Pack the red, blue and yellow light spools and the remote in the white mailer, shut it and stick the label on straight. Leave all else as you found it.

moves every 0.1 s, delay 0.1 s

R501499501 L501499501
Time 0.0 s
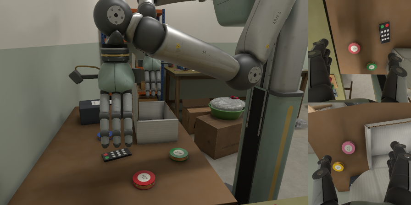C517 R498550464500600500510500401126t500425645i523574647m500574647r477574647e492447529 L480546358500600499489501599126t500576645i523426647m500426647r477426647e561519385

L500499501
R499499503 L499499503 B499502501
R498500506 L497499506 B497504501
R497500508 L495499508 B496506502
R496499509500501500500 L494499509500501500500 B495508503
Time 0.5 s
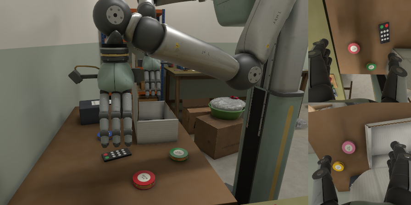C517 R497550465500600500510500401126t500425645i523574647m500574647r477574647e493447529 L480546358500600499489501599126t500576645i523426647m500426647r477426647e562519384

R494499511 L492499511 B494510504
R493499512 L491499513 B493511504
R493499513500501500500 L490499514500501501500 B493512504
R492499515 L489500515 B492513504
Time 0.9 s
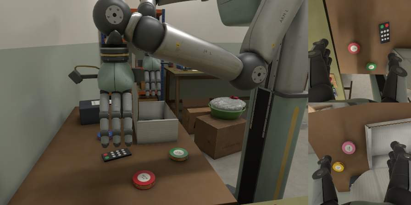C517 R498550464500600500511499401126t500425645i523574647m500574647r477574647e497446529 L480546358500600499489501599126t500576645i523426647m500426647r477426647e563518380

R492499516500501501500 L488499517500501500500 B492513504
R492499515 L489499516 B492513504
R492500515500501500500 L489499516500501500500 B492512505
R492500515 L489499516 B492512505
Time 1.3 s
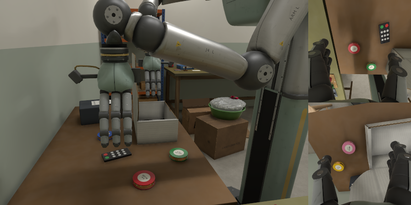C517 R498550464500600499510499401126t500425645i523574647m500574647r477574647e502445529 L480546358500600499489501599126t500576645i523426647m500426647r477426647e565516375

R493499513500501500500 L490499514500501501500 B493511504
R493499513 L491499513 B494511503
R494500511 L493499511501501500500 B494510503
R496500508e501495504 L494499508 B495508503
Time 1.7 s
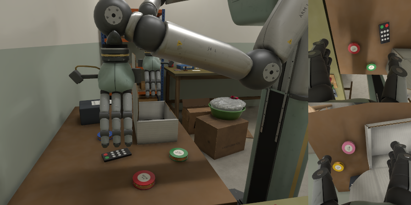C517 R498550464500600499510499401126t500425645i523574647m500574647r477574647e506445528 L480546358500600499489501599126t500576645i523426647m500426647r477426647e566515372

R498499506e500495501 L496499506 B497505502
R499499505500501500500e501500502 L498499505 B498503501
L499499504
L500499502
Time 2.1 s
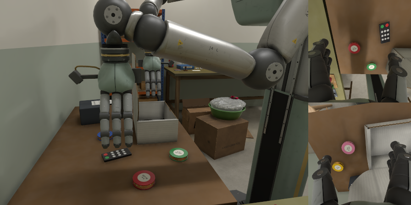C517 R498550464500600499510499401126t500425645i523574647m500574647r477574647e508444528 L480546358500600500489500599126t500576645i523426647m500426647r477426647e566515371

R501499500
hold
hold
hold
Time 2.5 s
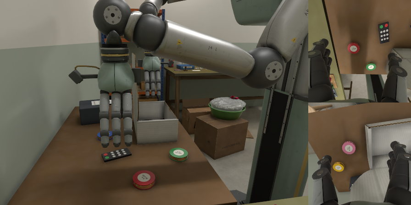C517 R498550464500600499510499401126t500425645i523574647m500574647r477574647e508444528 L480546358500600500489500599126t500576645i523426647m500426647r477426647e566515371

L501499500
L499498501499501500500
L497496503498503501500
L495495505498504502500
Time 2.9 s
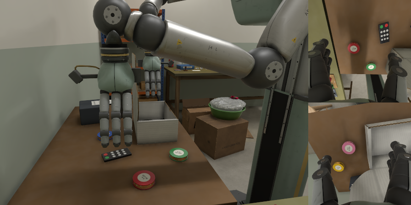C517 R498550464500600499510499401126t500425645i523574647m500574647r477574647e508444528 L480545358500600499490501600126t500576645i523426647m500426647r477426647e566514371

L493493507497506502500
L491492508496507502500
L489491509495508502500
L488490512494510503500
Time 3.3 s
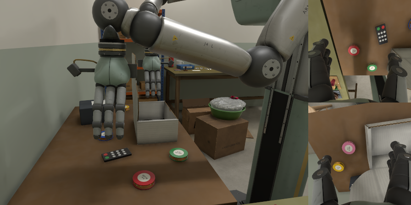C517 R498550464500600499510499401126t500425645i523574647m500574647r477574647e508444528 L476543361497600494499506600126t500576645i523426647m500426647r477426647e564513370

L487488514493512503500
L486487516492513503500
L485487518492514503500
L484487519491515504500
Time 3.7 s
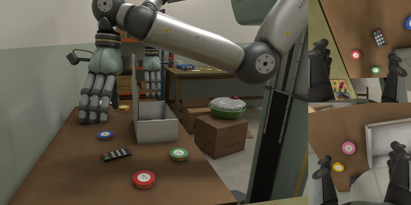C517 R498550464500600499510499401126t500425645i523574647m500574647r477574647e508444528 L469538368491598484517518597126t500576645i523426647m500426647r477426647e560511369

L485487520490516504500
L486487522488518503500
L487488523487519503500
L487490523487519503500
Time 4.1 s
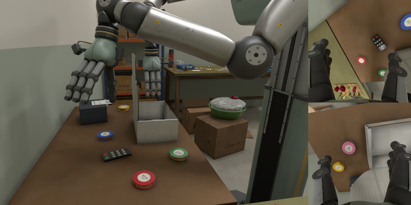C517 R498550464500600499510499401126t500425645i523574647m500574647r477574647e508444528 L461532378479593469542537583126t500576645i523426647m500426647r477426647e555507366

L489491523486520503500
L491493522485520502500
L492496522483521501500
L493499521482522501500
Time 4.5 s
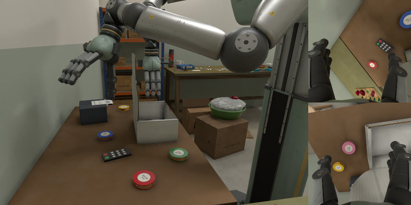C517 R498550464500600499510499401126t500425645i523574647m500574647r477574647e508444528 L457529387467584458560553559126t500576645i523426647m500426647r477426647e549502363

L495502518482521500500
L497505515480521499500
L499508510479521498500
L500512505478523497500
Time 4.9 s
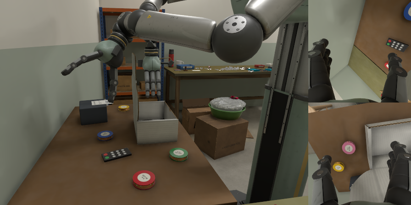C517 R498550464500600499510499401126t500425645i523574647m500574647r477574647e508444528 L454531394450568447575565514126t500576645i523426647m500426647r477426647e544495360

L496515500476531492500
L491514496478539486500
L494521491482543481500
L498524491487546480500
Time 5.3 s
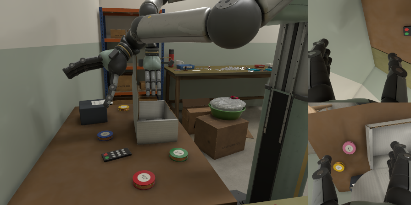C517 R498550465500600499510499400126t500425645i523574647m500574647r477574647e508444528 L450534397434563458575548454126t500576645i523426647m500426647r477426647e541489352

L503526491489546479500e509492466
L509528494490544480500e509492470
L510510506494544485500e504485474
L520507511495543486500
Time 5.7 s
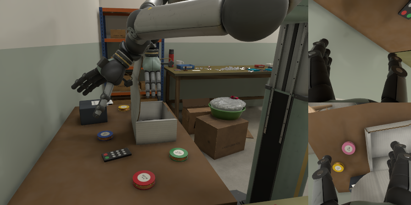C517 R497550463500600500510500401126t500425645i523574647m500574647r477574647e508444527 L451543395436576487545523414126t500576645i523426647m500426647r477426647e544484338

L527504511494544487500
L526496512493546490500
L519486514491549494500e490470489
L510474517487550499500e481462497
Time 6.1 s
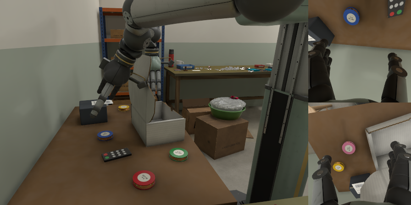C517 R498550464500600499510499401126t500425645i523574647m500574647r477574647e508444528 L462543402455587519473507404126t500576645i523426647m500426647r477426647e543475331

L503467517485547504500e477459504
L501464517483546506500e477458508
L502464512483544507500e480457509
L504465508483542506500e483455509
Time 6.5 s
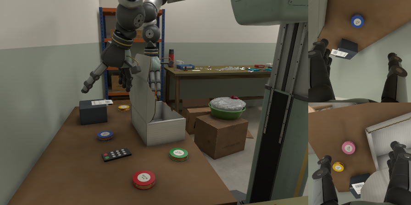C517 R498550464500600499510499401126t500425645i523574647m500574647r477574647e508444528 L463529409464590526418483445126t500576645i523426647m500426647r477426647e534456332

L505466502483541505500e485456511
L506469497483539505500e489459510
L506470494483537504500e492459509
L506471491483535503500e494458511
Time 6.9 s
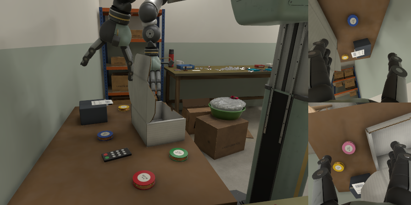C517 R498550464500600499510499401126t500425645i523574647m500574647r477574647e508444528 L465515408472594521405470506126t500576645i523426647m500426647r477426647e530438336

L506470488484533502500e497460510
L507472485485529500500e500462509
L508475482487523499500e502463509
L507476479489517497500e504465508
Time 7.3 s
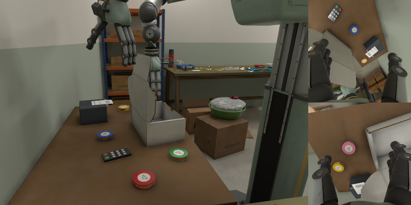C517 R498550464500600499510499401126t500425645i523574647m500574647r477574647e508444528 L468504402478597510418476552126t500576645i523426647m500426647r477426647e530420339

L506479473491509495500e505469507
L506481470494501494500e507472504
L506483469497495493500e508474503
L506483468498490493500e509476502
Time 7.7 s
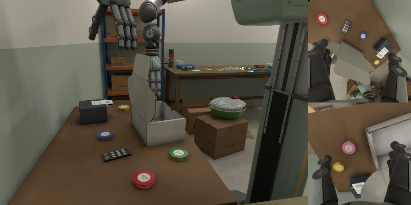C517 R498550464500600499510499401126t500425645i523574647m500574647r477574647e508444528 L470496391485599503420487559126t500576645i523426647m500426647r477426647e534407340

L507484469499488494500e509479502
L507484472499488494500e509482501
L506484475500488495500e507485502
L505485479500489496500e506486503
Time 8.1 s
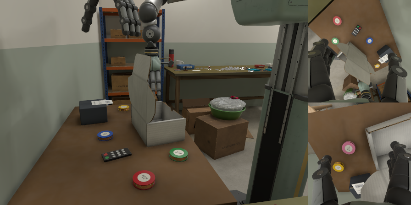C517 R498550464500600499510499401126t500425645i523574647m500574647r477574647e508444528 L472489378494600500410495544126t500576645i523426647m500426647r477426647e538398339

L505487481500490497500e506488502
L505489485500492497500e504491502
L504491488500494498500e503494502
L503492491500496499500e502495503
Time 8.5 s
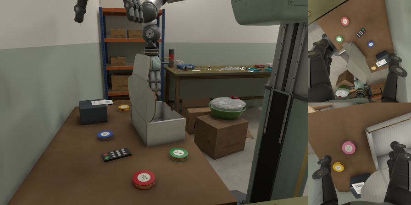C517 R498550464500600499510499401126t500425645i523574647m500574647r477574647e508444528 L474484370499600500405499531126t500576645i523426647m500426647r477426647e541394339

L503495494500497499500
L502496498
hold
L502499500
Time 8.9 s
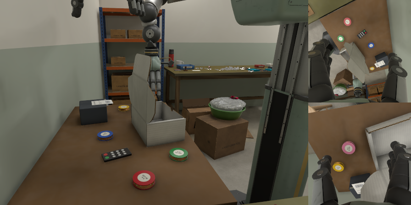C517 R498550464500600499510499401126t500425645i523574647m500574647r477574647e508444528 L474482368500600500404500528126t500576645i523426647m500426647r477426647e542392339

hold
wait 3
L503499500
hold
hold
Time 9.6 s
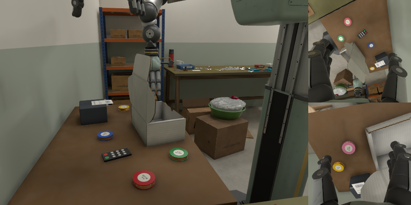C517 R498550464500600499510499401126t500425645i523574647m500574647r477574647e508444528 L475482368500600500404500528126t500576645i523426647m500426647r477426647e542392338

hold
R501499500
Re500502500 Le499503504
R501498500e500505501 L502498500e500506506
Re500507502 Le501509506
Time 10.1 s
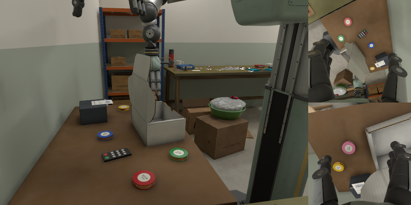C517 R498550464500600499510499401126t500425645i523574647m500574647r477574647e508445528 L475482368500600500404500528126t500576645i523426647m500426647r477426647e543393339

Re500507502 L501498500e501510507
R501499500e500507502 Le501511508
Re500508501 L501499500e501510507
Re500507501 Le500509507
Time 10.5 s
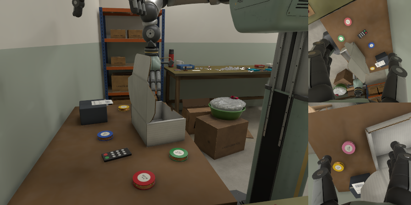C517 R498550464500600499510499401126t500425645i523574647m500574647r477574647e508448529 L475482368500600500404500528126t500576645i523426647m500426647r477426647e545397341

R501500500e500505500 L502500500e499508506
Re499504500
hold
hold
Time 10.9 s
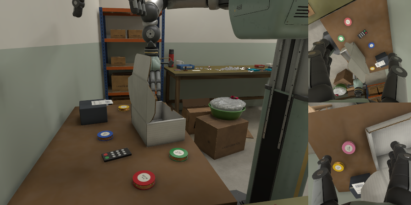C517 R498550464500600499510499401126t500425645i523574647m500574647r477574647e509449530 L475482368500600500404500528126t500576645i523426647m500426647r477426647e545399342

R501500500
L501500500
hold
B499498503
B498489516
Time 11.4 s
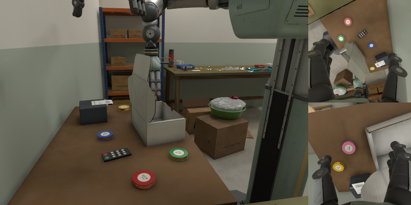C517 R498550464500600499510499401126t500425645i523574647m500574647r477574647e508449530 L475482368500600500404500528126t500576645i523426647m500426647r477426647e545399342

B496477534
B494468548
B493466550
B494470543
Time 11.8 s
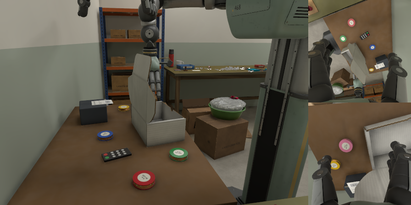C517 R496550461500600499523499403126t500425645i523574647m500574647r477574647e498449528 L486482363500600500401500515126t500576645i523426647m500426647r477426647e558399346

B496481528
hold
hold
hold
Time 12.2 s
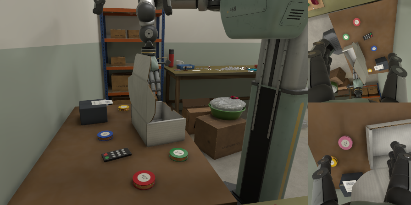C517 R495550461500600499528499404126t500425645i523574647m500574647r477574647e494449527 L489482363500600500401500511126t500576645i523426647m500426647r477426647e563399348

hold
hold
hold
hold
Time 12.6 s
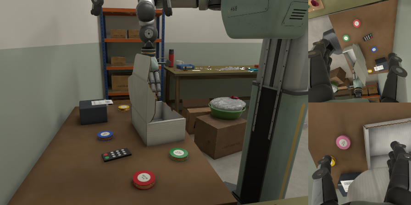C517 R495550460500600499528499404126t500425645i523574647m500574647r477574647e494449527 L490482362500600500401500511126t500576645i523426647m500426647r477426647e563399348

hold
hold
hold
Li500499500r500499500
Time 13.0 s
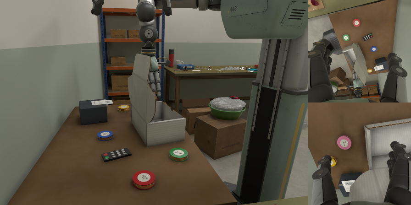C517 R495550460500600499528499404126t500425645i523574647m500574647r477574647e494449527 L489482362500600500401500511126t500576645i523426647m500426647r477426647e563399348

Li500493497r500493497
Li500486493r500486493
Li500482490r500482490
Li500480487r500480487
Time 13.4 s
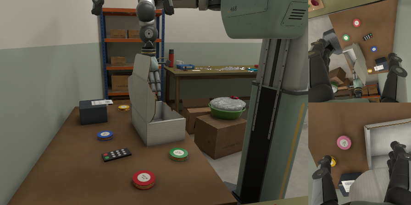C517 R495550460500600499528499404126t500425645i523574647m500574647r477574647e494449527 L490482362500600500401500511126t500576645i523416642m500426647r477416642e563399348

Li500485490r500485490
Li500490492r500490492
hold
hold
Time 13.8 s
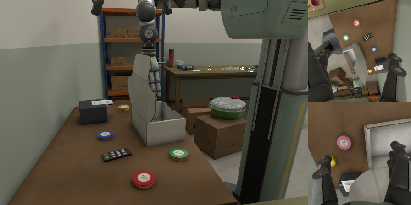C517 R495550460500600499528499404126t500425645i523574647m500574647r477574647e494449527 L490482362500600500401500511126t500576645i523399630m500426647r477399630e563399348

R495500510500497500500t500502500i500498500m500498500r500498500 L499509503500504500500t500497500m500503500
R488501521500495500500t500506500i500494500m500494500r500494500 L495521506500508500500t500494500m500506500
R480503534500496500500t500509500i500491500m500491500r500491500 L490535511500513500500t500491500m500509500
R474505544500497500500t500510500i500490500m500490500r500490500 L487545514500518500500t500490500m500510500
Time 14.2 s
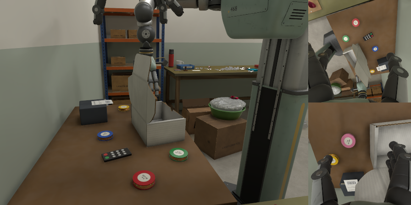C517 R488551471500600499533499406116t500432646i523566647m500566647r477566647e496449535 L486493365500600500403500525116t500568645i523399630m500434647r477399630e559403349

R469508550t500509500i500490500m500490500r500490500e514500537 L486552516500521501500t500490500m500510500
R465510549t500508499i500490499m500490499r500490499e514500529 L485555517500522501500t500492500m500510500e473535507
R460511537t500506499i500489499m500489499r500489499e507502513 L485556516500522501500t500494500m500511500e472541508
R457511523t500506500i500489500m500489500r500489500 L485557515501522501500t500494500m500511500e473542511
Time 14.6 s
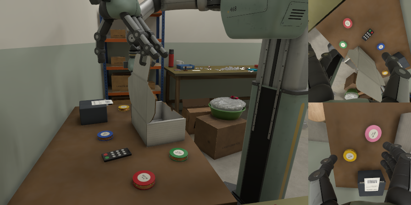C517 R472556490501600499534499406093t500441645i523552646m500552646r477552646e502450547 L479518372500600500417500556094t500559646i523399630m500447647r477399630e548417352

R466511509t500507500i500495500m500495500r500495500 L484556515501521501500t500494499m500511499e475543514
R479510499501501501500t500508499i500494500m500494500r500494500 L485555514500521501500t500493499m500511494e476545518
R491505498t500509500 L487556515500521501500t500492499m500505498e478544523
R498501499t500499500i500499500m500499500r500499500 L488555515500520501500t500491500m500504496e481547525
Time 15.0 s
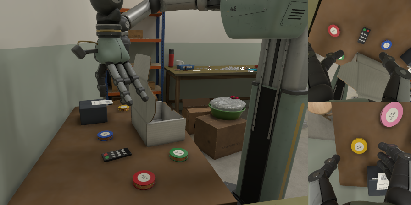C517 R463560490500600500533500406080t500448645i523546646m500546646r477546646e500451543 L472540378501600500436500577076t500552645i523399630m500459643r477399630e538435359

Rt500502500i500496500m500496500r500496500 L489552513500517501500t500491496e485550525
Rt500501500i500499500m500499500r500499500 L491550510500514501500t500493495m500501499e487546526
Rt500505499 L494539507500510501500t500500501i500499499m500505498r500499499e494537522
Rt500504500i500499500m500499500r500499500 L497524503500505501500t500499499m500500499
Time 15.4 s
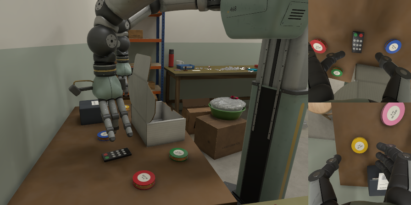C517 R463560491500600500533500406077t500450645i523544646m500544646r477544646e500451543 L468561383500600500454500589065t500544642i523399631m500461641r477399631e533453369

R502498499t500508500i500496500m500496500r500496500 L500511500500502501500t500497499m500501500
Rt500503500i500500501m500500501r500500501 Lt500492498i500499499m500504500r500499499
Ri500501500m500501500r500501500 Lt500498497i500497498m500498500r500497498
L502499500
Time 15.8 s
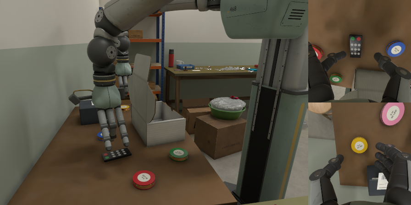C517 R463559490500600500533500406071t500454645i523544647m500544647r477544647e500451543 L467564383500600500456500590058t500540641i523399631m500464641r477399631e533456370

Lt500501498i500498498m500497500r500498498
hold
R502499499
R503498499
